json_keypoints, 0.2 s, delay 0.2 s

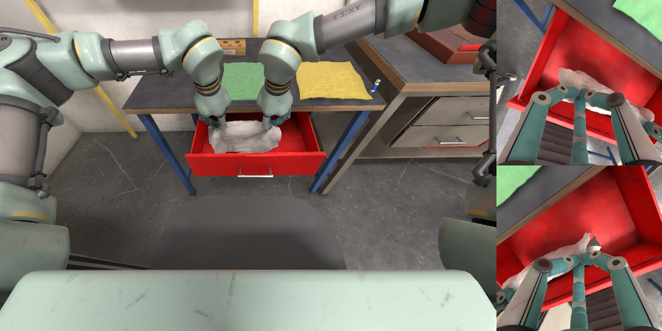R 520 -83 814, 25 0 -97, -84 -50 -21, 0, tips 0 -8 144, 10 4 143, -5 2 144. L 520 80 815, 24 0 -97, 84 -50 21, 1, tips 0 8 145, 11 -5 145, -5 -2 144. Base. Head 0 55. Camera 98 -17 1189, 57 1 -82, 0 -100 -1
{"right": {"points": [490.6, -82.1, 930.5, 528.6, -77.5, 816.3, 511.8, -87.5, 812.1], "thumb": [0.0, -7.5, 144.4], "index": [9.9, 3.9, 143.1], "middle": [-5.4, 2.2, 144.1]}, "left": {"points": [491.0, 80.1, 931.1, 529.0, 74.4, 817.0, 511.3, 84.8, 812.5], "thumb": [0.0, 7.7, 144.7], "index": [11.0, -5.3, 144.8], "middle": [-5.4, -1.7, 143.6]}, "base": [0.0, 0.0, 0.000], "head": [-0.002, 0.961]}

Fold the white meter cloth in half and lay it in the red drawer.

{"right": {"points": [490.7, -81.9, 999.1, 514.6, -77.1, 881.2, 497.4, -87.1, 879.0], "thumb": [0.0, 3.4, 138.2], "index": [-2.6, -1.6, 136.5], "middle": [9.6, -5.7, 134.1]}, "left": {"points": [490.9, 80.3, 999.7, 514.7, 75.1, 881.8, 497.4, 85.0, 879.6], "thumb": [0.0, -2.9, 138.3], "index": [-4.7, 2.9, 135.4], "middle": [7.9, 4.9, 135.1]}}
